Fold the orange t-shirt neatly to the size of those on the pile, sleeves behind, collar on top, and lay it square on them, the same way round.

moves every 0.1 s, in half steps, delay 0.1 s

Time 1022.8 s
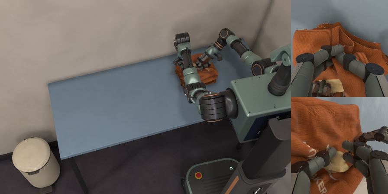C556 R581876557441569458432429479010t500486646i512512647m488513647e649820511 L559878551516597483439523576000t500501641i512499643m488489646e563833483

R506504482
R505502484
R504502485
R503500487
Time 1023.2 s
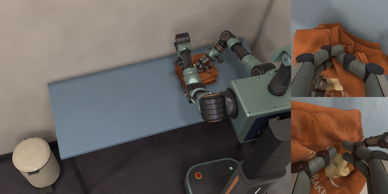C556 R582877555441569459432429479009t500486645i512512647m488513647e649825507 L559878551516597483439523576000t500501641i512499643m488489646e563833483

R503500490
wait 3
Rt500498501
hold
hold
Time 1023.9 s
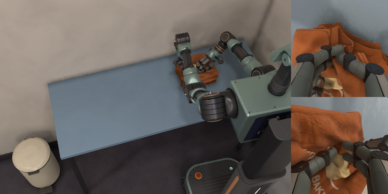C556 R582878554441569459432429479009t500486645i512512647m488513647e649827505 L559878551516597483439523576000t500501641i512499643m488489646e563833483

hold
hold
Rt500497501
hold
hold
hold
hold
Rt500497501
hold
hold
Rt500496501
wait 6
Rt500497502
hold
hold
Rt500496501
hold
L500498500498500499500
L500498503
L498494506497500500500
L497492508496502499500
